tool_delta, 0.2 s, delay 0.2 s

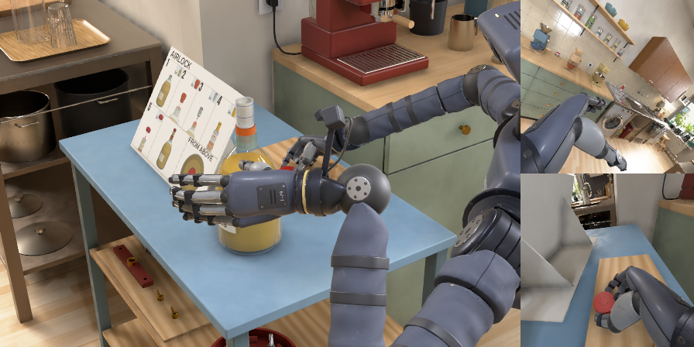R 43 996 1812, -66 72 -21, -30 0 95, 27, tips 15 16 124, 15 73 125, 6 44 74, -10 41 65, -21 39 59. L -85 554 997, -61 22 76, 79 11 61, 96, tips 15 12 123, 21 -106 124, 4 -106 125, -13 -107 122, -28 -104 102. Base. Camera 1799, -1 49 87, 100 3 0

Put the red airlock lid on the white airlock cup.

R518498483500500500483t501514498i501486497m500500495r500500496l501501495 L500500500 B500500500
